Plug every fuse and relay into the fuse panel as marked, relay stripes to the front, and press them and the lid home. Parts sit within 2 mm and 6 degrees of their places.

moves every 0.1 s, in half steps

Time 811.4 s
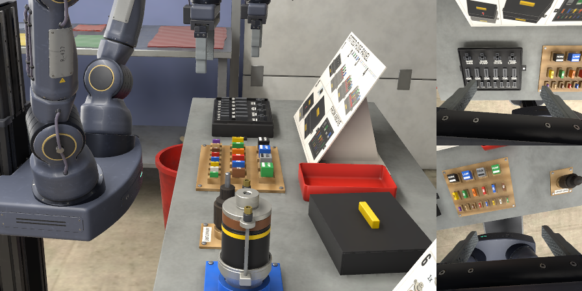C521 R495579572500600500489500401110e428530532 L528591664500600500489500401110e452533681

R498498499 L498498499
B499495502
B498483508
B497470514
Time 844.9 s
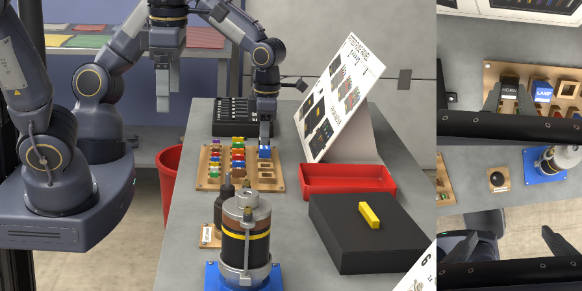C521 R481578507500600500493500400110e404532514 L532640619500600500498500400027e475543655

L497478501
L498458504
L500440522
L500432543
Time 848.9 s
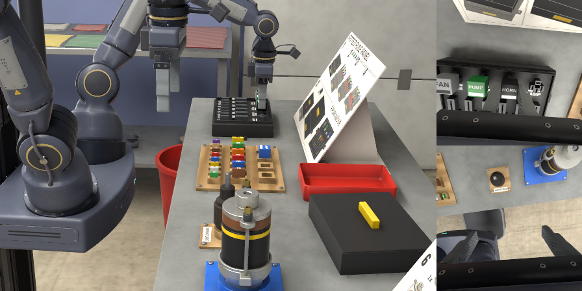C521 R481578507500600500493500400110e404532514 L534632674500600500498500400027e463541674

hold
hold
L497498501
L497482501
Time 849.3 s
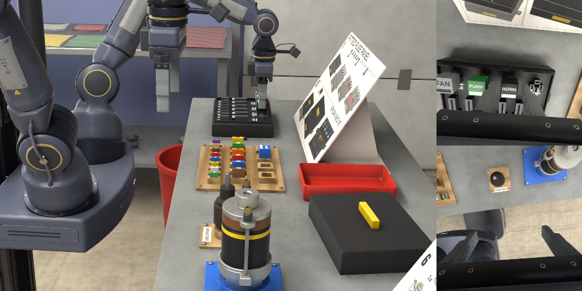C521 R481578507500600500493500400110e404532514 L534631674500600500498500400042e462541674

L498464495
L498462469
L495472438
L495484413
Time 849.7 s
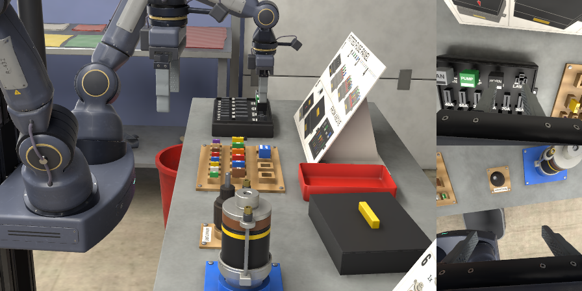C521 R481578507500600500493500400110e404532514 L534624665500600500498500400042e460539672

L494492400
L493496396
L495498392
L495500392
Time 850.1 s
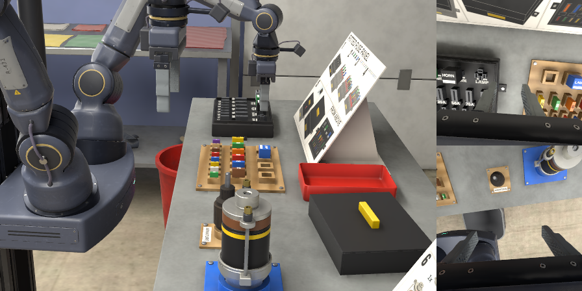C521 R481578507500600500493500400110e404532514 L533624642500600501498501400042e463538666

L493500396
L494500394e526508468
L494500394
L494510400
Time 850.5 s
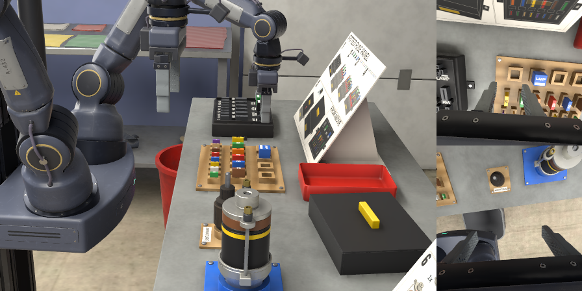C521 R481578507500600500493500400110e404532514 L532624622500600501498501400042e468539658

L495520407
L496536425
L496548446
L496552472
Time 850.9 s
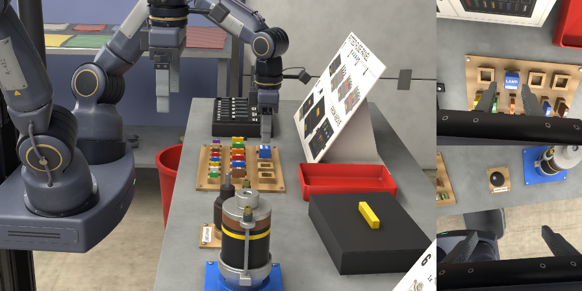C521 R481578507500600500493500400110e404532514 L532631606500600501498501400042e474542650

L497546492
L499536502
L499524502
hold
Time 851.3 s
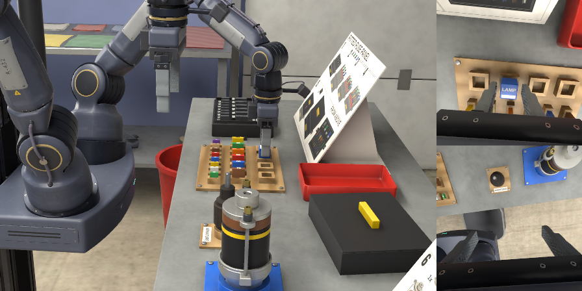C521 R481578507500600500493500400110e404532514 L532640605500600500498500400042e477545648

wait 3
L499500502
L498500504
hold
hold
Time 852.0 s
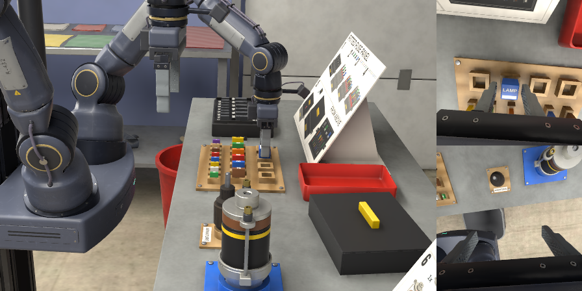C521 R481578507500600500493500400110e404532514 L532640605500600500498500400042e477545648

hold
L499498502500500500460
L499498502500500500460
L498498499500500500460
hold
L497500501500500500460
hold
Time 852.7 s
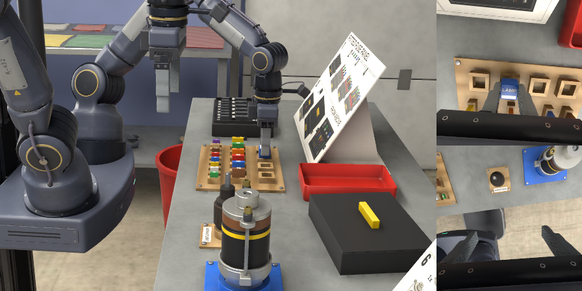C521 R481578507500600500493500400110e404532514 L532640605500600500498500400027e478545648

hold
hold
L499488502
L499468502
L499446513
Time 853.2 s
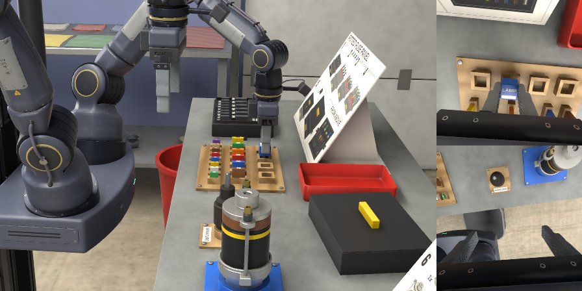C521 R481578507500600500493500400110e404532514 L532637605500600500498500400027e477544648

L498432532
L502436559
L503454588
L503474607
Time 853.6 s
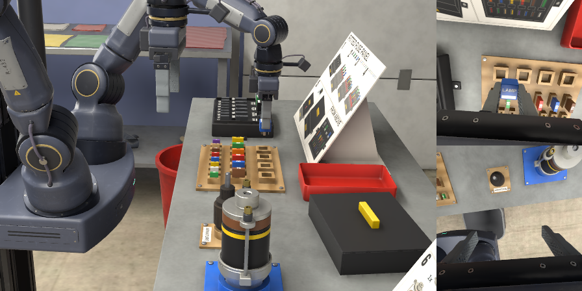C521 R481578507500600500493500400110e404532514 L533625616500600500498500400027e470540655

L502488616
L502496616
L503498614
L502500605
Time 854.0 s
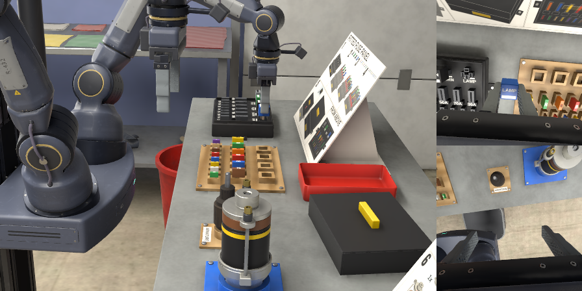C521 R481578507500600500493500400110e404532514 L533624638500600500498500400027e464538665

L503500597500500500500
L501504581
L501508565
L500514543
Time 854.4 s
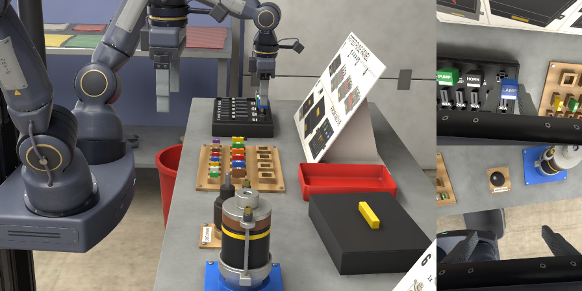C521 R481578507500600500493500400110e404532514 L534625657500600500498500400027e461539670

L499518519
L498516506
hold
hold
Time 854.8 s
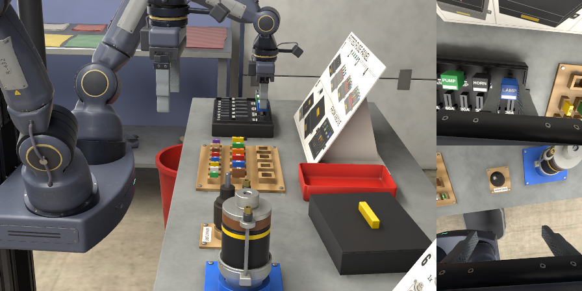C521 R481578507500600500493500400110e404532514 L534628661500600500498500400027e462540671

hold
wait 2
L499498497
hold
hold
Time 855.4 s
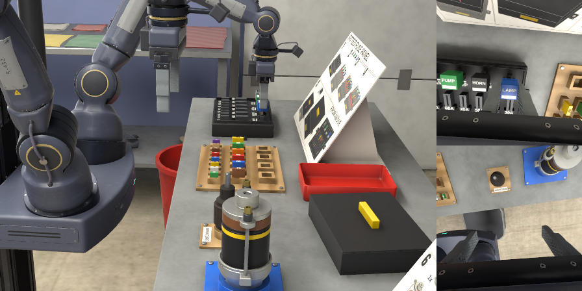C521 R481578507500600500493500400110e404532514 L534628661500600500498500400027e462540671

hold
L499502502
L499504502
L499508502
L498512499
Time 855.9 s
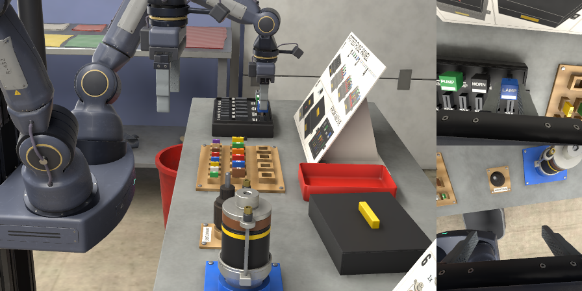C521 R481578507500600500493500400110e404532514 L534629661500600500498500400027e463540671

L498518499
L498522499
L498524499
L500524500
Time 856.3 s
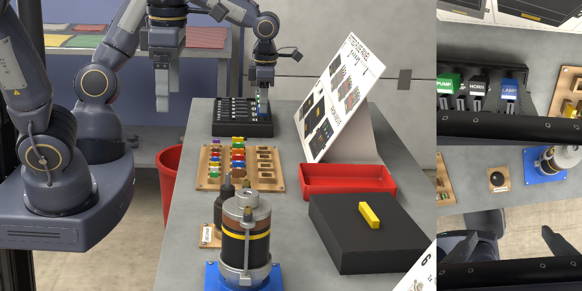C521 R481578507500600500493500400110e404532514 L534632661500600500498500400027e464540671

hold
hold
hold
L498506499
L498498499
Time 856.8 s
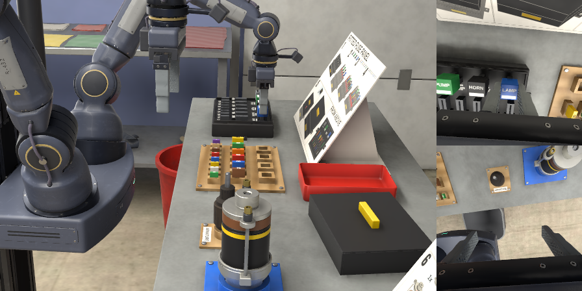C521 R481579507500600500493500400110e404532514 L534632661500600500498500400027e464541671

L498494499
hold
hold
L498494499500500500511
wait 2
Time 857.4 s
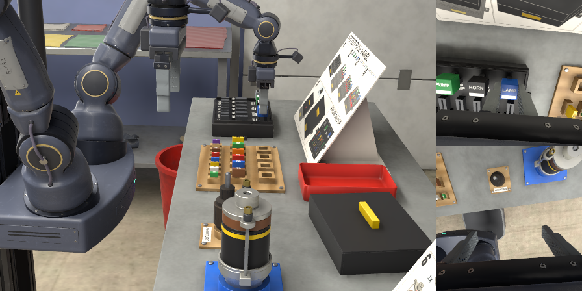C521 R481578507500600500493500400110e404532514 L534632661500600500498500400027e464540671

hold
hold
hold
L499498502
L499480502
